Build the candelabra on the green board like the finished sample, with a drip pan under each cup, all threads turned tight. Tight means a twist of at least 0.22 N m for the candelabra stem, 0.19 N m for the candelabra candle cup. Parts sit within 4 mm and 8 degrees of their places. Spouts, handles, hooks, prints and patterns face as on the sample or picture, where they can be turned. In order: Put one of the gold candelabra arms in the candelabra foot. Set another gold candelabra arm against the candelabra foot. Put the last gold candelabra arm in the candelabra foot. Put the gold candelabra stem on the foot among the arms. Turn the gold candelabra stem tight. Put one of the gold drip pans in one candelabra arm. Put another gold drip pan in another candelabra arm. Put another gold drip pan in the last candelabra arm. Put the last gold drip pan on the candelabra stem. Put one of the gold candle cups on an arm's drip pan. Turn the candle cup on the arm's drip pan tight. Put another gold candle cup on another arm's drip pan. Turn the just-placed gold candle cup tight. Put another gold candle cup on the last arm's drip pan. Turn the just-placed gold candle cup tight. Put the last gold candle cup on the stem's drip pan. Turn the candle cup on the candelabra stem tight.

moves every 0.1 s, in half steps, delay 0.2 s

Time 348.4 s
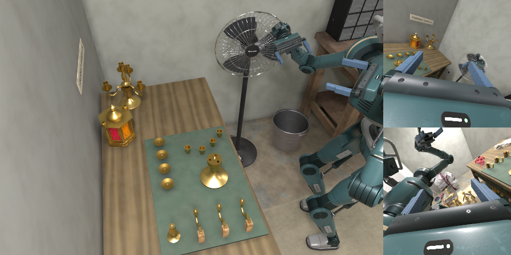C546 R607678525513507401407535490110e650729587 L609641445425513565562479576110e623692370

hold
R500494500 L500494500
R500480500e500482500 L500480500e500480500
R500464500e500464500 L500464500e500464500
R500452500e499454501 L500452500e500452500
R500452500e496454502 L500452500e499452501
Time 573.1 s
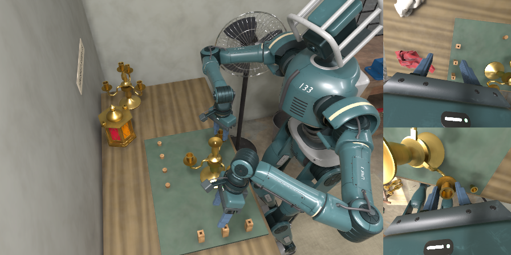C546 R523727460499600499428501570039e516681534 L513704358470595487487510599066e595670335

R500500500500390503500
R500500500501390501500
R500500500501390501500
R500500500500398503500
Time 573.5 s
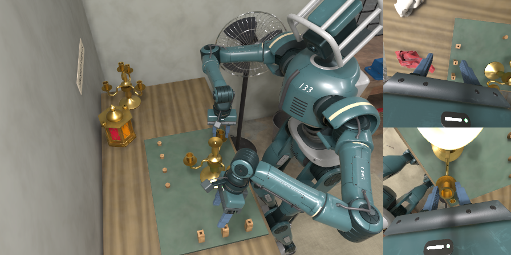C546 R523727460500600498401499484039e516678535 L513704358470595487487510599066e595670335

R500500500500434503500
hold
R500500500500496500500
R500500500500500500478
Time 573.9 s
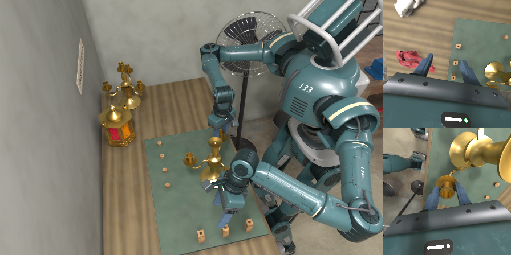C546 R523727460499600498427498431039e516678535 L513704358470595487487510599066e595670335

hold
hold
hold
R500500500500508500500
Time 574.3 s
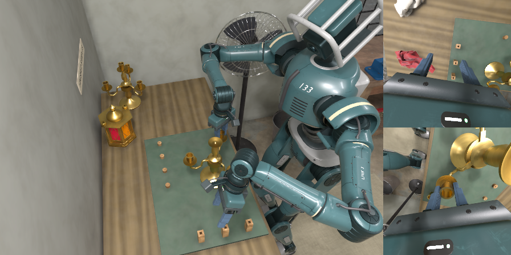C546 R523727460499600498427498431027e516678535 L513704358470595487487510599066e595670335

R500500500499542499500
R500500500500580497500
R500500500500600497500
R500500500499602499500e501504499
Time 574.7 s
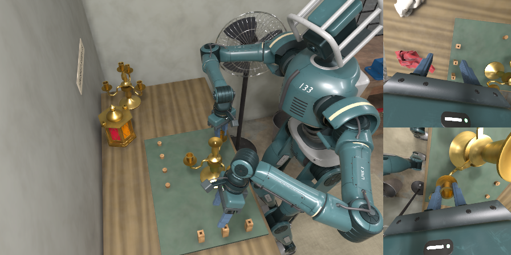C546 R523727460499600498419499441026e516678535 L513704358470595487487510599066e595670335

R500500500499602499500
R499500499500604497500
R499500499500604497500
R499500499499602499500
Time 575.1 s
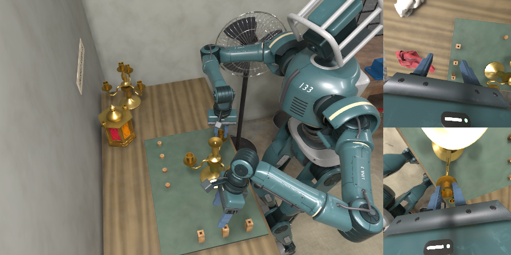C546 R523727460500600498401500512026e516679535 L513704358470595487487510599066e595670335

R500502500499602499500
R499500499499604499500e500502500
R499500499499604499500
R499500499500602497500
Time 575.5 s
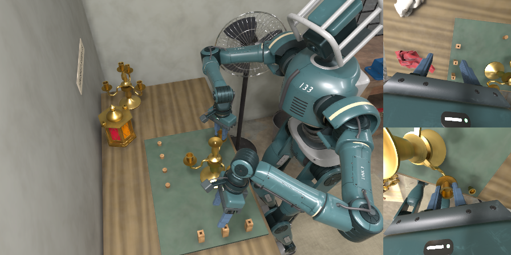C546 R523727460500600498437501577026e517682535 L513704358471595487487510599066e595670335

R499500499499602499500
R500500500500598500500
R500500500500578500500
R497500500499554499500
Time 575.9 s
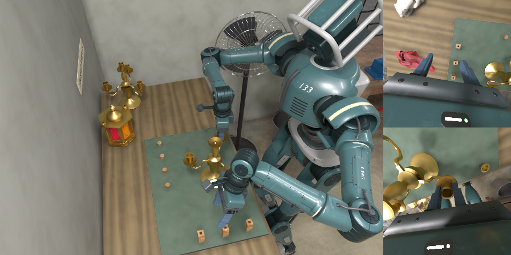C546 R523727460500600498508502600026e517683535 L513704358470595487487510599066e595670335

R497500500499538499500
R497500500500532500500
R496500502500526500500
R496500502500520500500
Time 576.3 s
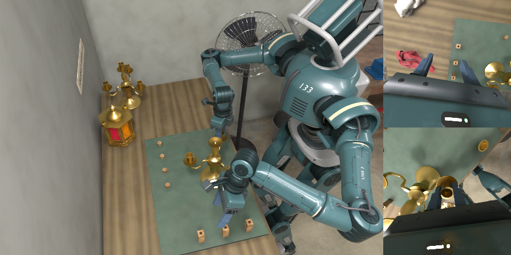C546 R523727460500600498553502585026e517684534 L513704358470595487487510599066e595670335

R496500502501514501500
hold
hold
hold
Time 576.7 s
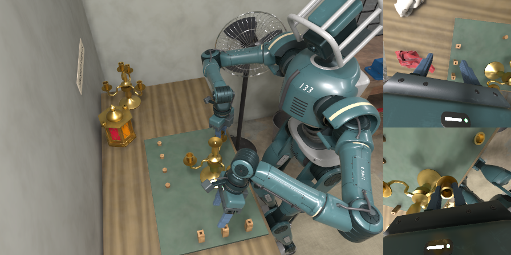C546 R523727459500600498562501579026e517685534 L513704358470595487487510599066e595670335

R496502502500502500514
R499504501500500500500
R503504500
hold
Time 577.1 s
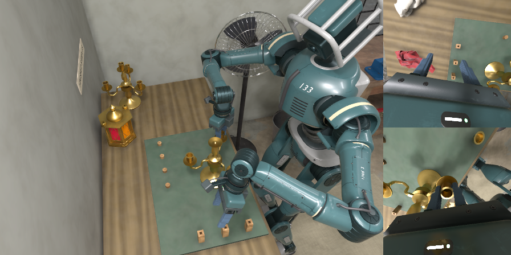C546 R523727460501600498563501578035e517685534 L513704358470595487487510599066e595670335

R501500499
hold
hold
R500478500
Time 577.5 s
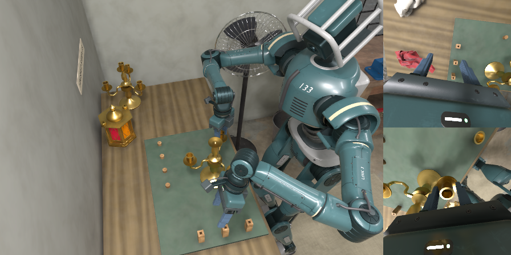C546 R523728459500600498562501578040e517685534 L513704358470595487487510599066e595670335

R500458500500496500500
R500450503500476500500e493460502
R500456508500454500507e495450509
R501466523501442501500e499458518
